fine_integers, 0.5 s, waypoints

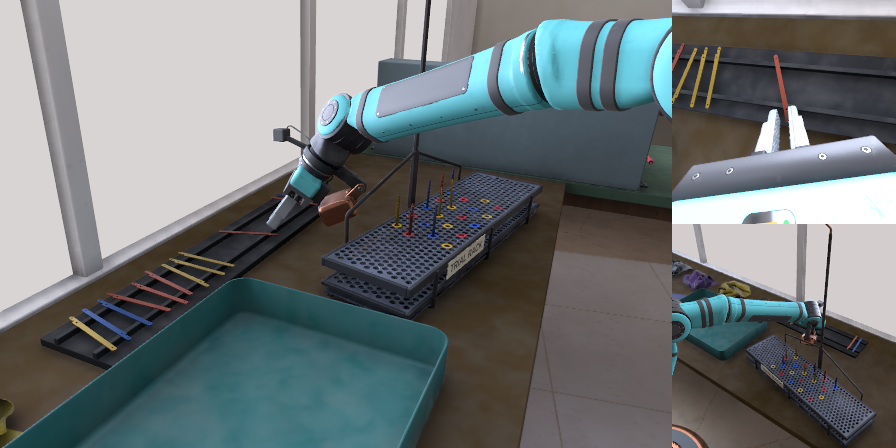R 914 36 54, 43 38 -82, 66 -75 0, 14. Base. Camera 189 600 438, 65 -65 -39, -70 -72 2
91406,3643,5433,-26289,-9870,-8304,1364,0,0,0

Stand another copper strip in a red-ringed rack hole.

91406,3643,3233,-26373,-9872,-8227,1364,3,83,4
